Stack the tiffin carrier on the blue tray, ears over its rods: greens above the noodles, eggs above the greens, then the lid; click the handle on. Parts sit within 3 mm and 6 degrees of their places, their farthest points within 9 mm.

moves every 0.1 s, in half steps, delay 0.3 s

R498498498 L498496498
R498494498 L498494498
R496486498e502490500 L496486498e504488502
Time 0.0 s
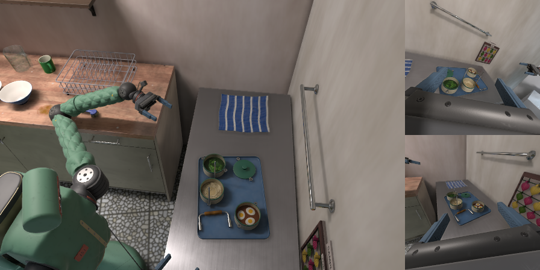C552 R482772329553525581584471454110e396812186 L452767496583514446449481416110e296818541

R496476498e500478500 L496476498e502476502
R496464498e502470500 L496464498e502464502
R498456498e504466502 L496456498e504456502
R498446498e506456504 L498446498e506448504
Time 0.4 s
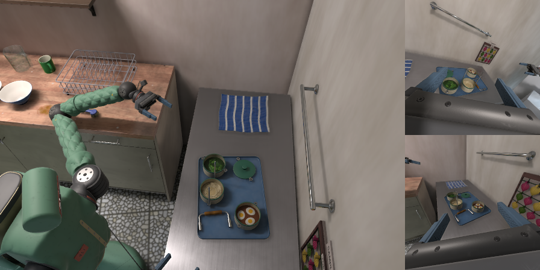C552 R482769329553525581584472454110e396809186 L452765496583514446449480416110e296816542

R498446498e502454502 L498446498e504448504
R496450498e502454500 L498450498e504450502
R496450498e502454500 L496448498e502448502
R498456498e500460500 L496456498e502454502
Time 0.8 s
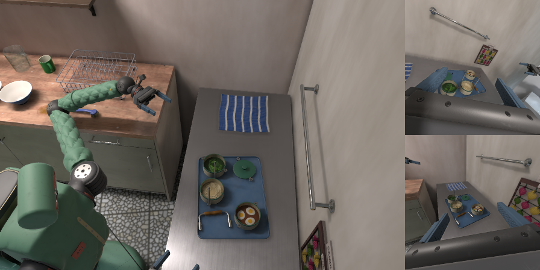C552 R482760329553525581584472454110e397800186 L452755496583514446449480416110e296807542

R498464498e502466500 L496462498e504462502
R498462498e502468500 L498462498e504462502
R496456498e502460500 L498454498e504454502
R496452498e500456500 L498452498e502450502
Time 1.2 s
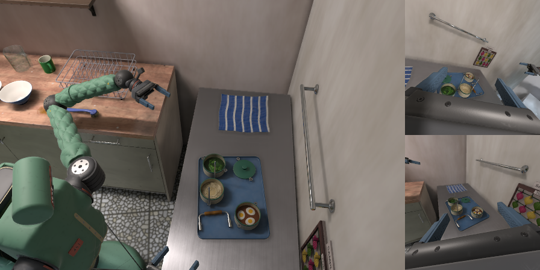C552 R482751329553525581584472454110e397792186 L452746496583514446449480416110e296798542

R496450498e502454500 L496448498e504448502
R498450498e502454502 L496450498e504450502
R498448498e502454502 L496448498e502448502
R498448498e502454502 L498448498e504448502
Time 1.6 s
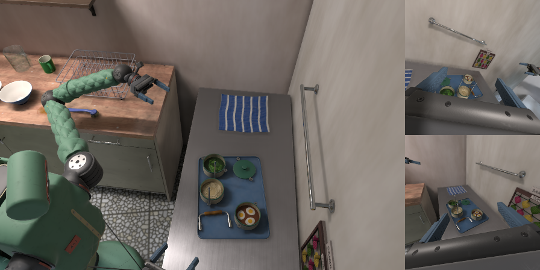C552 R482742329553525581584472454110e396782186 L452737496583514446449480416110e296789542

R496450498e502454500 L498448498e504450504
R496456498e500458500 L498454498e504454502
R496454498e500458500 L496454498e502452502
R498454498e502458500 L496454498e502452502
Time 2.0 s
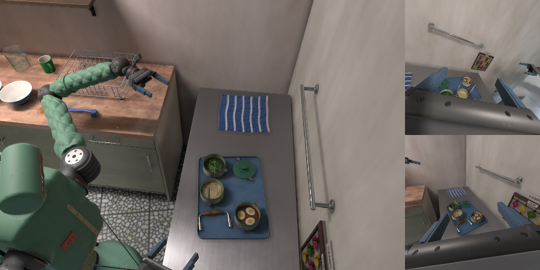C552 R482732329553525581584472454110e397772186 L452727496583514446449480416110e296779542

R498456498e502462502 L496456498e502456502
R496464498e500464500 L496462498e500458500
R496472498e498470498 L498472498e500464500
R496484498e498484498 L496482498
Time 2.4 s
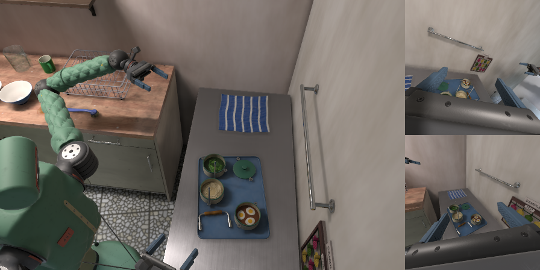C552 R482723329553525581584472454110e397763186 L452718496583514446449480416110e296770542

hold
hold
R498496498 L498498498
hold
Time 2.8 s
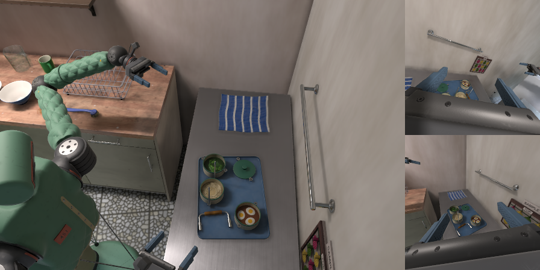C552 R482720329553525581584472454110e396759186 L452715497583514446449481416110e295765541

hold
L502506496502502500500
L512520493504504502500
L526542491506508502500
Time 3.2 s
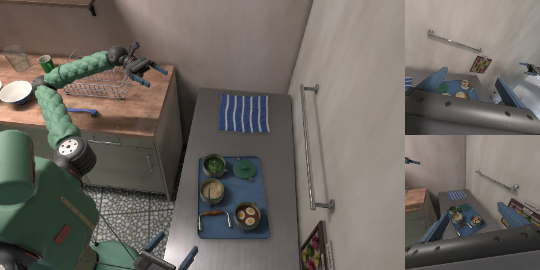C552 R482720329553525581584472454110e396759186 L452715497583514446449480416110e296765541

L539562488510512503500
L549576485512514505500
L555586483514516505500e560502533
L555590483514518505500e566506534
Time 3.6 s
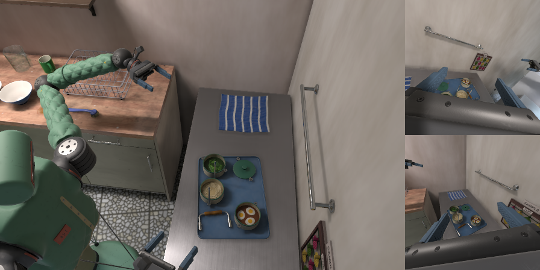C552 R482719329553525581584472454110e396759186 L457724495580518442445483418110e301767544

L553590485516518505500e568500532
L553590485516516507500e568490530
L553590483516516507500e572486530
L553592483516516507500
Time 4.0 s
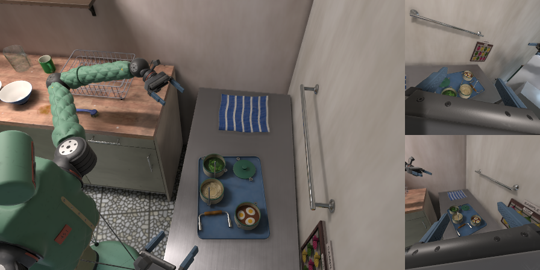C552 R482720329553525581584472454110e396760186 L470743492571527435435489425110e313768550

L555592485516518505460
L557590485514518505460
L555592485514518507460e592488525
L553590485516516507460
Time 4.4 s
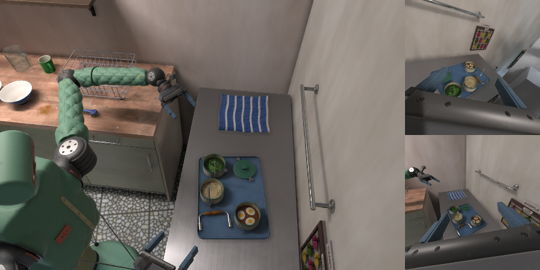C552 R482719329553525581584472454110e396759186 L482762489562537430427494432110e327766556

L553588487516516505460
L553588485516516505460
L555590485516518505500e603490514
L555590487516518505500
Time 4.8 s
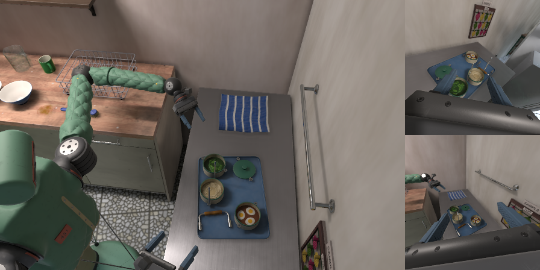C552 R482719329553525581584472454110e396759186 L492780486552546428420497440070e340764560

L553588489514516507500
L553590487514516507500
L553588487516516505500
L555590487516516505500
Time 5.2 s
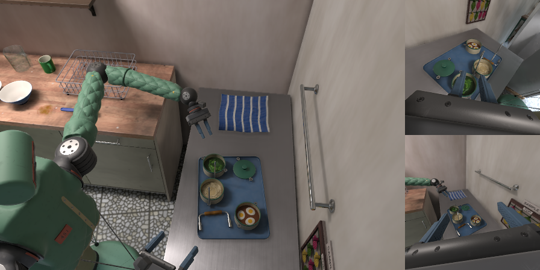C552 R482719329553525581584472454110e396759186 L506802484539557427412499453030e364761563

L553588489516516505500
L549578489514514505500
L541564490512512503500
L528546492508508502500
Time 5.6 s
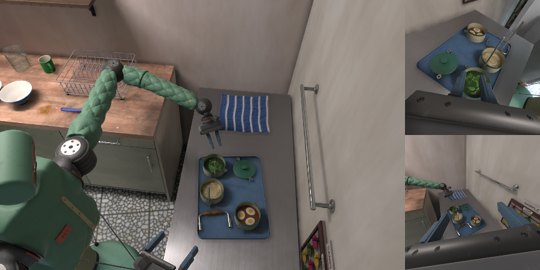C552 R482719329553525581584472454110e395759186 L518822481527566430407500464030e386758562

L514526497504504502500
L504508498502502500500
L500500498
L498498498
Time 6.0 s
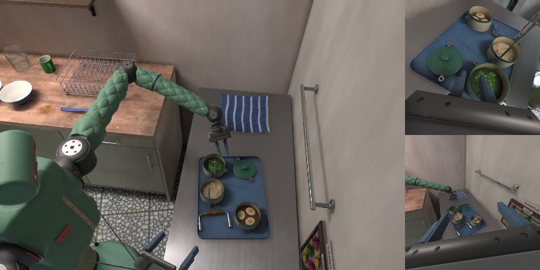C552 R482720329553525581584472454110e395759186 L525833480521570432405500470030e398758559

hold
hold
hold
hold
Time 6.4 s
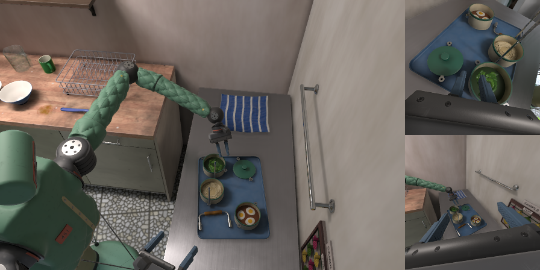C552 R482719329553525581584472454110e395759186 L525833480521570432404500470030e399758559

hold
L498494498
L496492498
L496492498
L496494498
hold
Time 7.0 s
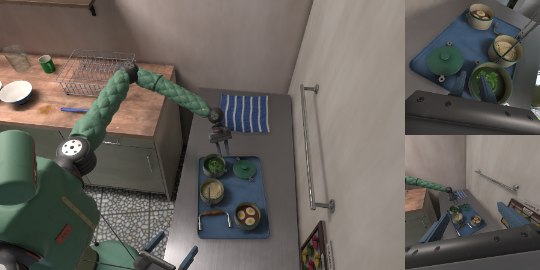C552 R482719329553525581584472454110e395759186 L525833480521570432405500470030e399758559

hold
L498508494
L499522490
L501536484
L503540482
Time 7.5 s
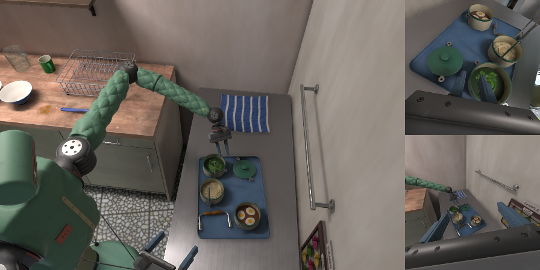C552 R482719329553525581584472454110e395759186 L525833480521570432405500470030e399758559

L501536484502502500500
L499526490
L500510494500500500500
hold
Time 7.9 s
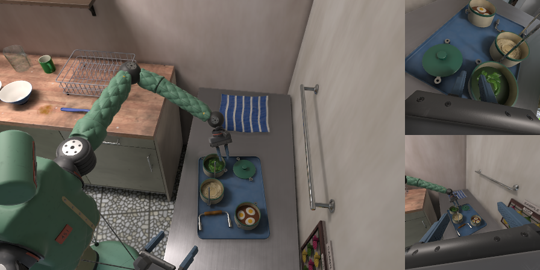C552 R482719329553525581584472454110e395759186 L526841477521570432404500471030e404759558

hold
L498496498500500500470
L498496498
hold
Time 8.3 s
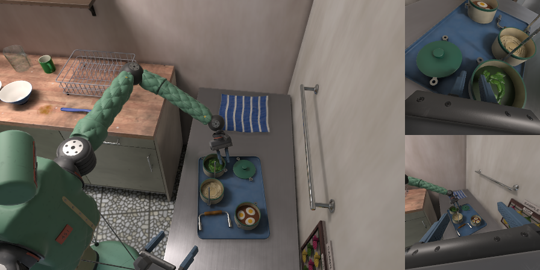C552 R482719329553525581584472454110e395759186 L526844476521571432404500471030e405759558

hold
hold
hold
hold
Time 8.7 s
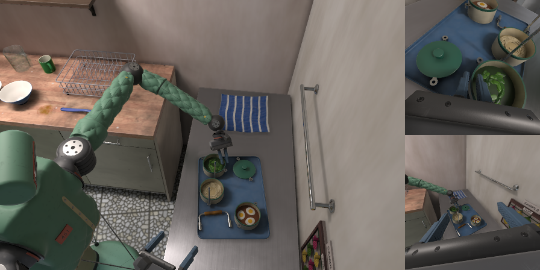C552 R482719329553525581584472454110e395759186 L526844476521571432404500471005e405759558

hold
L498484498
L498468498500498502500
L498440500500492500500
L498416500500484500500
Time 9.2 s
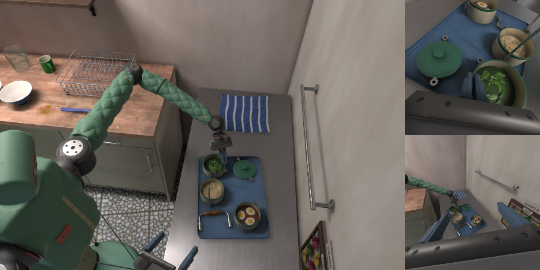C552 R482719329553525581584472454110e395759186 L526843476521571432404500471004e405759558

L500404506500474502500e464500506
L501402512498466502500e460504506
L499410524498462500500e456504508
L500414536498462500500e454498509
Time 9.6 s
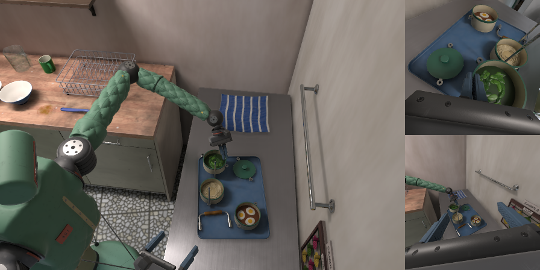C552 R482719329553525581584472454110e395759186 L526829476528571436408500460004e397758560

L497422548500462500500e456500506
L495424556500462500500e454500507
L491430563498460500500e454502505
L490434565498462502500e458500504
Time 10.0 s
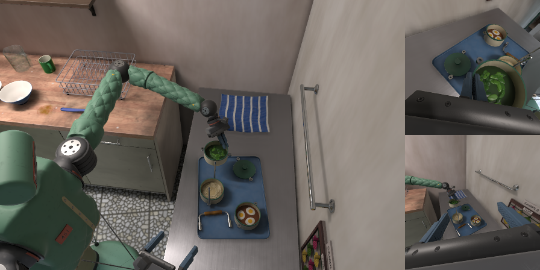C552 R482719329553525581584472454110e395759186 L527812484545571445422501437004e386758562

L489438559498462500500e466498502
L487444547500462500500e470498502
L486450529500462500500
L483456515498462500500
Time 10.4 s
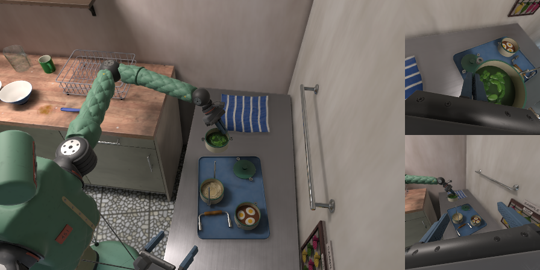C552 R482719329553525581584472454110e395759186 L525799497558571460443500418004e374758563

L480464497498462500500
L477470483498460500500
L474474465498460500500
L473480449498460500500e532504498
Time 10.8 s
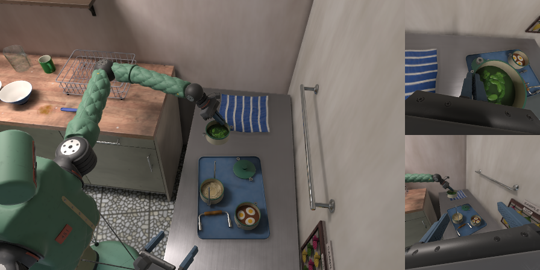C552 R482719329553525581584472454110e395759186 L523792502566571475464501407004e370758563

L470486434498462500500
L470490424498462500500
L469494418498462502500
L467496414498462500500
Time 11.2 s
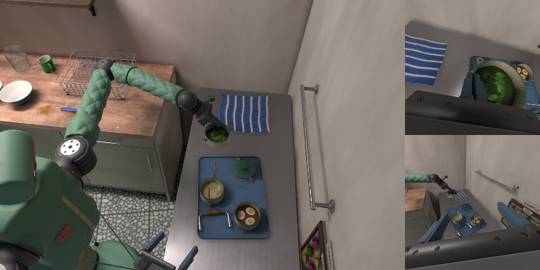C552 R482719329553525581584472454110e395759186 L518788492571570498496501400004e373758563

L467496416498462500500
L465496416498462500500
L465494414498462500500
L465496414498462500500
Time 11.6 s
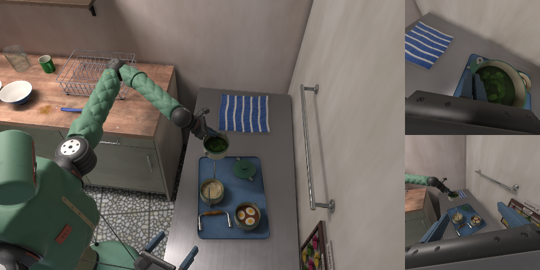C552 R482720329553525581584472454110e396759186 L512788478569571515520501402004e385756562

L465496414498462500500
L467498420498466500500
Re508504504 L474504435498474500500e615494448
L482514459498482500500e576496460
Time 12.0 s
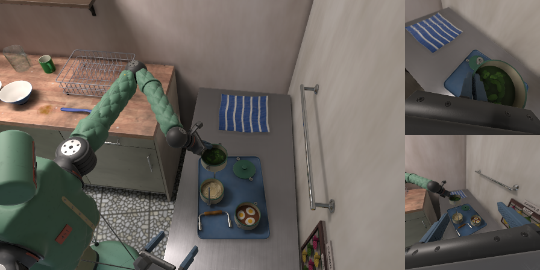C552 R482720329553525581584472454110e396759186 L505787459562570535549501413004e418754553

L489514481
L492512492
L496506498
L498502498
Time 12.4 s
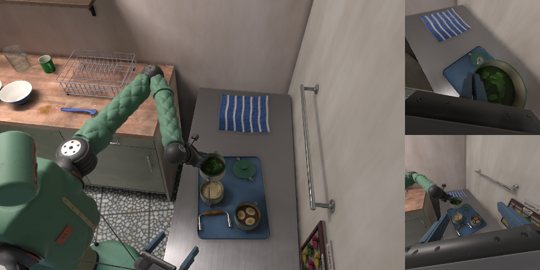C552 R482719329553525581584472454110e396759186 L501790449556571543561500421004e434754546

hold
L498498498
hold
hold
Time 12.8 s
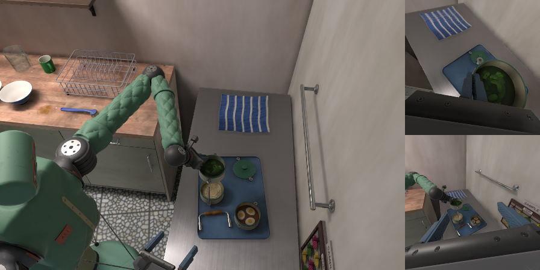C552 R482719329553525581584472454110e396759186 L501792449556571543561500421004e434754546

L496504498
L498518498500500498500
L498534498
L498544498
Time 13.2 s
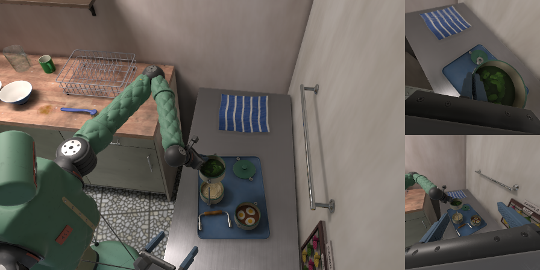C552 R482719329553525581584472454110e396759186 L501793449556571543561500421004e434754546

L496542498
L496532498
L496522498
L498516498
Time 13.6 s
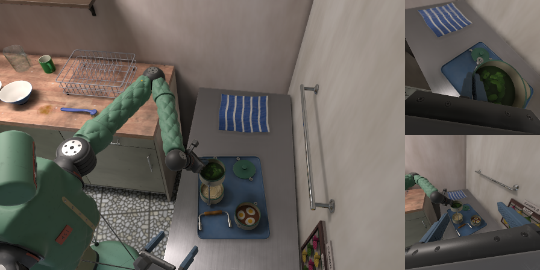C552 R482719329553525581584472454110e396759186 L501802449556570543561500421004e434757546

L498526498
L498538498
L496552498e514508491
L496560498e514514491
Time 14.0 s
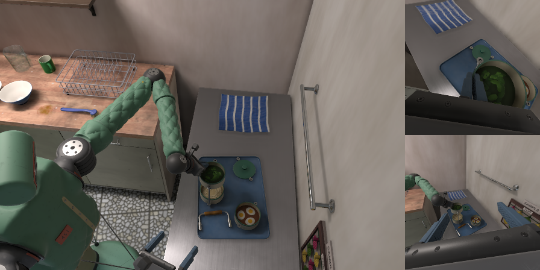C552 R482719329553525581584472454110e396759186 L501808449556571543561501421004e434759546

L498562498e514520491
L496562498e514520491
L496554498e517514487
L498538496e516510491
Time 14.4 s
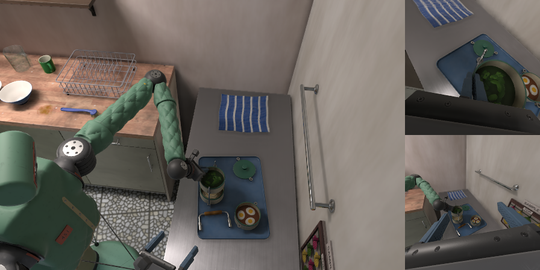C552 R482719329553525581584472454110e396759186 L501820449556571543561500421004e435762545

L498526498e512512491
L496516498500500500520
hold
L498498498
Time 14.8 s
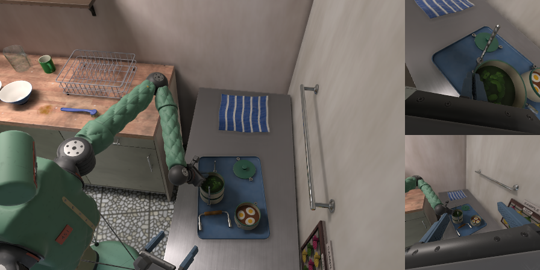C552 R482719329553525581584472454110e396759186 L501830449556571543561500421004e437763544

hold
hold
hold
hold
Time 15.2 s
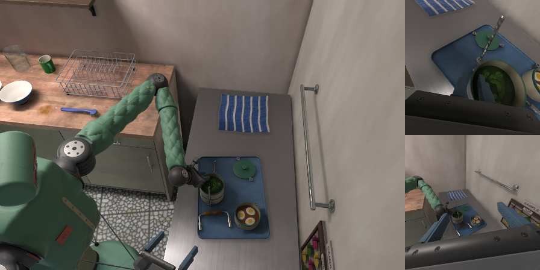C552 R482719329553525581584472454110e396759186 L501832449556571543561501421024e437765544

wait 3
R502506504 L494486496
R513520511498498502500 L492472494
R527540525496496504500 L486450495
R540556536494496506500 L484434503
R549570547494494506500e562530535 L494432532
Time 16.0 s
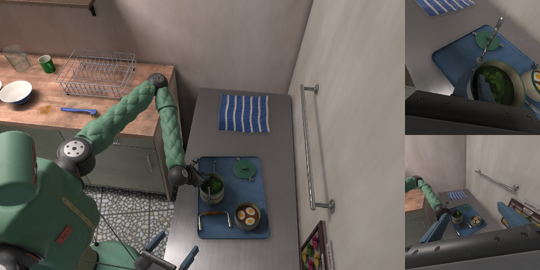C552 R483722330552526581585472455110e398760187 L501829449556571543561500421024e437764544

R553578551494494508500e564532538 L506438568
R557582553492494508500e566536542 L511448594
R555578551492494506500e565532546 L513454597
R555580551492494508500 L516456599
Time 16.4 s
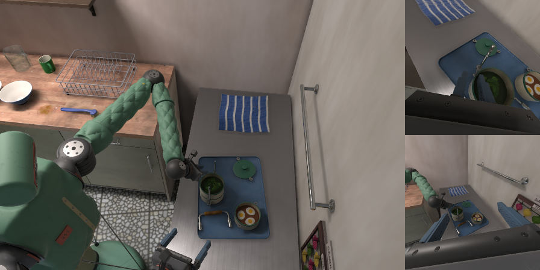C552 R494736340547531582588475460110e409765193 L500817456556571543561501421024e427760549

R557578547494494508500 L517456595
R559582549494494508500 L518454599
R559584549492494508500 L518454599
R557580551492494508500 L518454599e427500516
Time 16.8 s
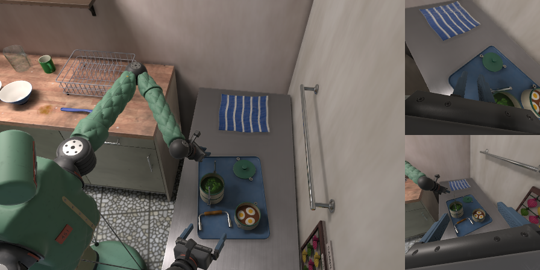C552 R506753351541538583591478465110e422771202 L504808476556571543561500421024e405756558

R555578551492494508460e557532561 L515458595e438506509
R555580551492494508460e556530563 L513460587
R555578549492494506460e554528565 L510464572
R555580549492494506460e552532567 L507476550
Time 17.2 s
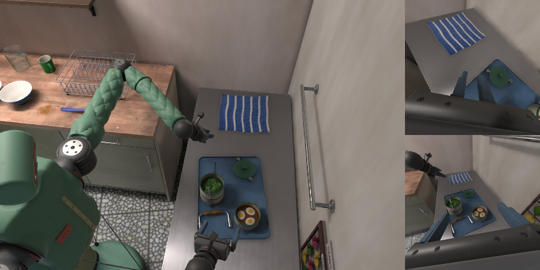C552 R519771362534545583594482471110e433779214 L508800497556571543561501421024e387756562

R559580549492494508460e552534573 L504482530
R557576549494494508466e550532577 L503488514
R555578549494494508500
R555578549492494506500
